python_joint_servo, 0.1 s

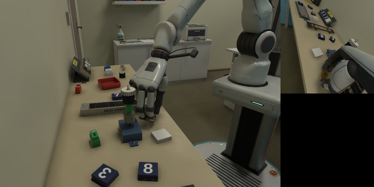R joints 21 14 124 57 29 -103, 579 -89 29, 0 0 -100, 95 32 0, 33, tips 21 39 176, 34 92 178, 9 94 178, -14 60 81, -31 58 74. Torso joints 469. Camera 982 350 366, -57 -72 -40, -78 62 -1
arm.servo_j([0.363, 0.249, 2.169, 1.003, 0.503, -1.800])
arm.gripper.move(0.033)
arm.move_thumb(0.021, 0.039, 0.176)
arm.move_index(0.034, 0.092, 0.178)
arm.move_middle(0.009, 0.094, 0.178)
arm.move_ring(-0.014, 0.060, 0.081)
arm.move_little(-0.031, 0.058, 0.074)
torso.move(0.469)

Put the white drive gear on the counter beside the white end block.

arm.servo_j([0.362, 0.180, 2.148, 0.829, 0.554, -1.635])
arm.gripper.move(0.059)
arm.move_thumb(0.022, 0.025, 0.176)
arm.move_index(0.034, 0.107, 0.178)
arm.move_middle(0.009, 0.108, 0.178)
arm.move_ring(-0.014, 0.057, 0.088)
arm.move_little(-0.030, 0.056, 0.079)
